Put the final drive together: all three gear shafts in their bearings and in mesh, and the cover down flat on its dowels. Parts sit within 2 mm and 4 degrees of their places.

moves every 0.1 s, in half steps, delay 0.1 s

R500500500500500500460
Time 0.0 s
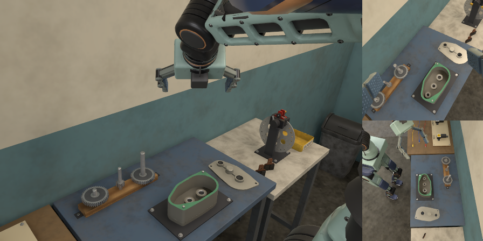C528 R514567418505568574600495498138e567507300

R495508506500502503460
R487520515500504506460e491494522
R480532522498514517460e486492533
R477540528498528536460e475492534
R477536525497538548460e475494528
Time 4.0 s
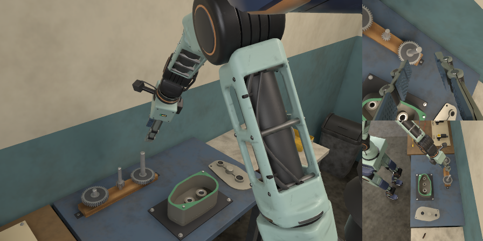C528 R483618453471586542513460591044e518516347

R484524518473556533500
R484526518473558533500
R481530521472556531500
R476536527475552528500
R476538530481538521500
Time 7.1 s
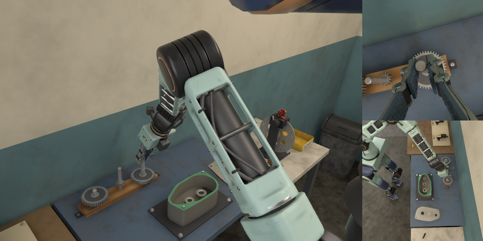C528 R475652464466587536573500569016e507537370

R501462499
R506432500
R515412492e507464463
R540412482
R564426471
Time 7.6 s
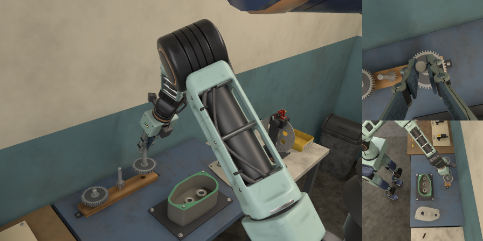C528 R481634462466587536573500569016e509529362

R585452466
R596476459
R601492456
R600496458
R601498456
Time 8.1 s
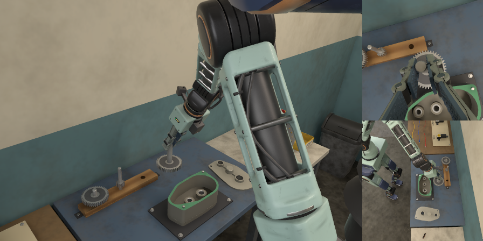C528 R504630452466586537573500569016e524517355

R600500458
R593510460
R579522466499502501500
R548534479
R518536492499500499500
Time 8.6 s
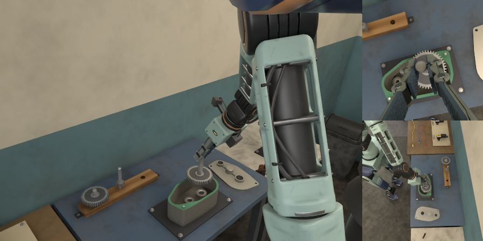C528 R527636442465586536573501568016e534514354

R501522499
hold
hold
hold
hold
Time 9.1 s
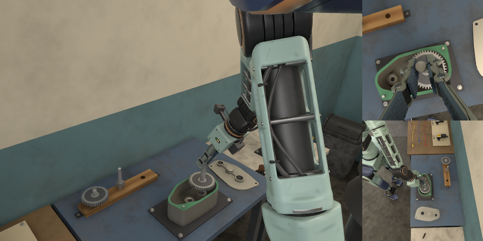C528 R526638443466587536573501568016e533516356

hold
R500500500501500499500
R501504501500500497500
R500510500
R500512500
R501514499
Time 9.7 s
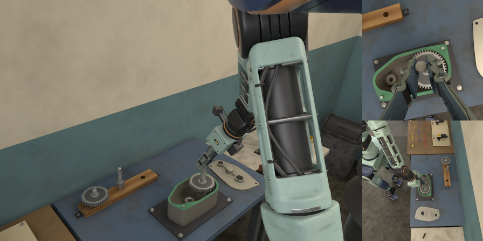C528 R526640443467587536573500568016e533517358

R501516499
R501516499
R501514499
R501512499
R501512499
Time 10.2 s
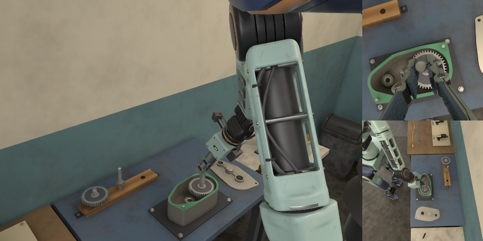C528 R527645443467587536573500568016e532519361

R500510500
R501508499
R500506497
R500506497
hold
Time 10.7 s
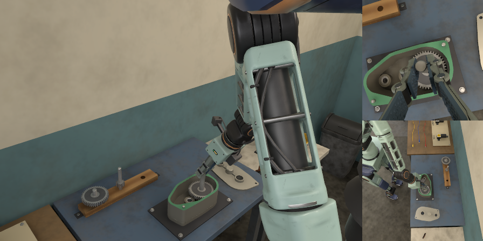C528 R527648443467587536573500568016e532520363

hold
hold
R500504500499500499512
R500500500
hold
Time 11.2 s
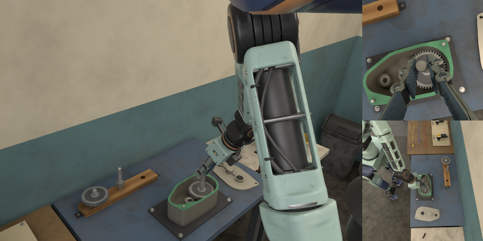C528 R527648443467587536573500568028e532520363

hold
hold
hold
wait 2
R500484500
R500464500
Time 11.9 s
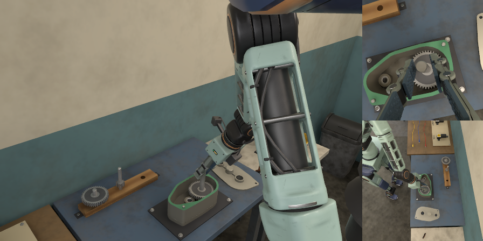C528 R527647443467587536573500568028e532519362

R499436499
R491422498500498500517
R466430493
R436448491500496500500
R413478489500494500500e474494472
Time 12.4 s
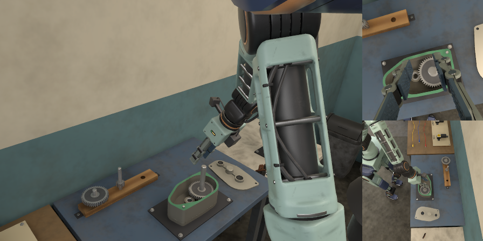C528 R517629441466587535572500570045e533513350

R402502490500494500500
R399514490500492500500
R399514487500492500500
R402516487500492500500
R400520486500492500500
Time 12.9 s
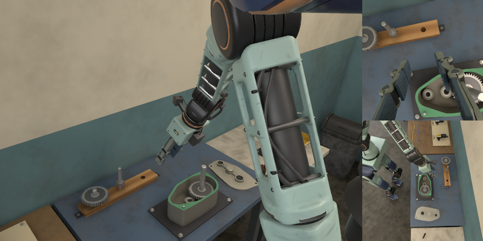C528 R490633438464588532566499575045e523515348

R402522487500492500500
R402524487501492501500
R403526488501492501500
R403532488499492501500
R404534487499492501500
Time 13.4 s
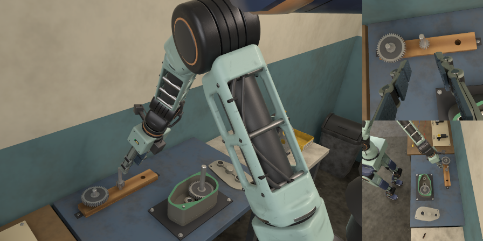C528 R463641435462588529561500580045e511521350

R407536487501492501500
R414538488501494501500
R420536490501496501500
R440528495
R460518494
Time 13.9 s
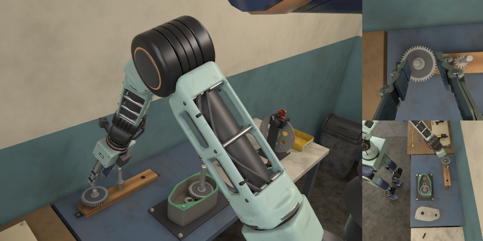C528 R443650432461588528557499582045e498530352

R481508497
hold
R500500500500498500500
hold
hold
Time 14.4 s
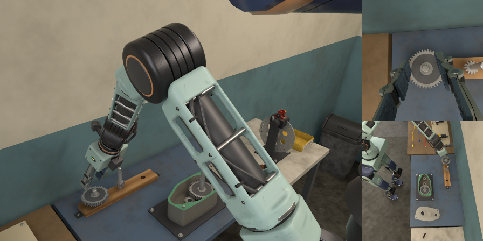C528 R441651432461587528557499582045e497531352

R501512501
R501526501499500501482
R501536501
R500536500
R500532500e489518512
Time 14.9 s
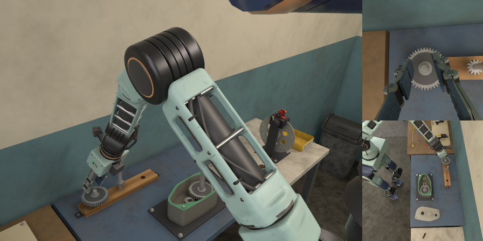C528 R441658432460587528557500582027e497534356

R500524500e489514506
R500512500e496508504
R500504500e500502503
Re501500501
R500500500499500499473
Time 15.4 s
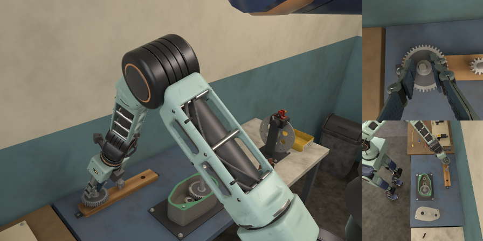C528 R441661432460587527557500582027e496536357

hold
hold
hold
hold
hold
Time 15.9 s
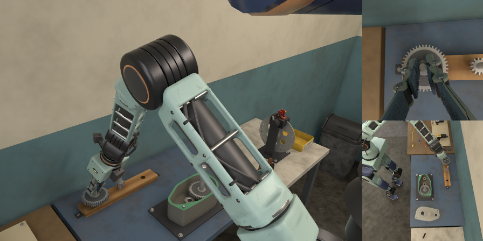C528 R441661432461588527557500582013e495536357

hold
hold
R500482500
R500464500
R506438500
R517420499
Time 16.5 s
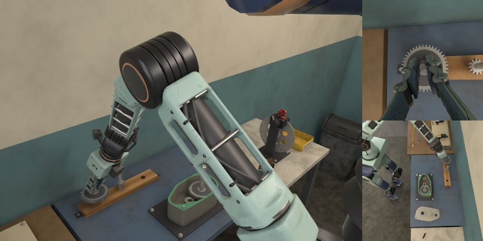C528 R442652432461588527557500582013e496533354

R541418499
R567430501
R591456501
R602478500
R608494500
